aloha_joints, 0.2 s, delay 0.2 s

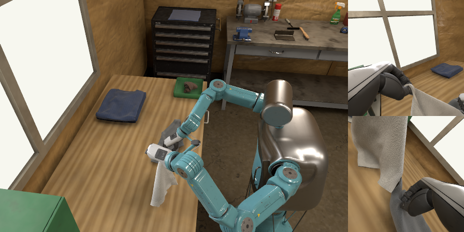R joints 111 18 -104 91 63 -62 67, 603 -23 900, 0 -3 -100, 97 26 0, 0, tips 15 45 122, 21 61 126, 3 58 125. L joints 103 51 -39 80 90 -80 27, 607 286 1227, 18 -56 -81, -95 11 -29, 0, tips 17 -41 124, 22 -54 125, 5 -51 123. Torso joints 211. Base. Camera 447 947 1979, 11 -76 -64, -99 -15 1
[1.803, 0.893, -0.675, 1.390, 1.563, -1.393, 0.477, 0.00, 0.017, -0.041, 0.124, 0.022, -0.054, 0.125, 0.005, -0.051, 0.123, 1.935, 0.322, -1.807, 1.593, 1.097, -1.089, 1.177, 0.00, 0.015, 0.045, 0.122, 0.021, 0.061, 0.126, 0.003, 0.058, 0.125, 0.211, 0.000, 0.000, 0.000]

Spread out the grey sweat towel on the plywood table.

[1.851, 0.883, -0.668, 1.321, 1.566, -1.431, 0.438, 0.00, 0.021, -0.077, 0.103, 0.019, -0.030, 0.112, 0.005, -0.044, 0.118, 1.930, 0.323, -1.815, 1.591, 1.096, -1.096, 1.177, 0.00, 0.020, 0.075, 0.104, 0.020, 0.032, 0.112, 0.005, 0.046, 0.118, 0.211, 0.000, 0.000, 0.000]
